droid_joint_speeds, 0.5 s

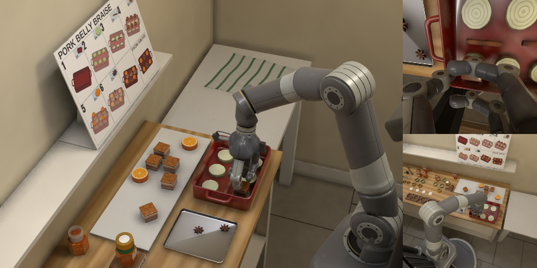R joints -7 16 -16 115 -1 64 36, 506 -15 83, -6 16 -98, 30 -94 -17, 58, tips 0 -37 176, 30 -21 141, 0 44 179, -30 -21 141. Torso joints 676. Base. Camera -219 1076 1376, 48 -59 -65, -78 -62 -1

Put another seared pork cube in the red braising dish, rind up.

[0.01, 0.37, 0.03, -0.72, -0.07, 0.39, 0.05, 0.62, 0.000, 0.000, 0.000, 0.000, 0.000, 0.000, 0.000, 0.000, 0.000, 0.000, 0.000, 0.000, 0.000, 0.000, 0.000, 0.000]
